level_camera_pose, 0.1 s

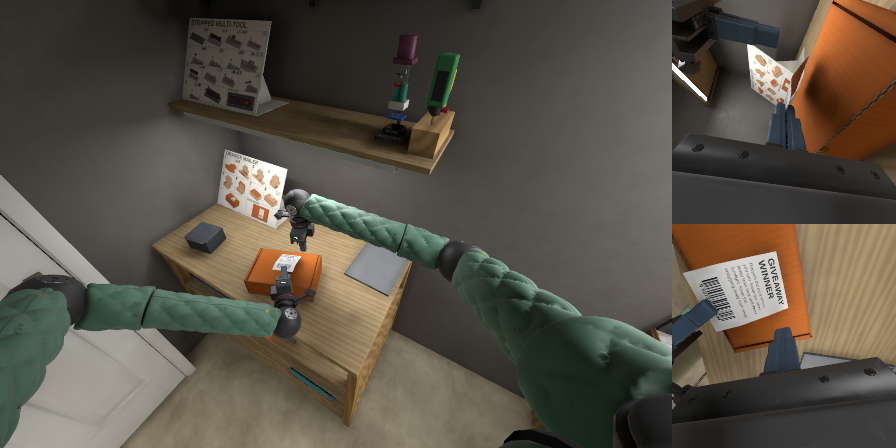R -121 687 641, 0 100 0, 16 0 99, 0. L -183 716 558, -19 9 98, -1 100 -10, 0. Base. Camera 852, 0 66 75, 100 0 0
R470672410500600500516500599000 L454679390481509598499600490000 B500500500

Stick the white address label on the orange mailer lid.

L455679390481509598499600490000
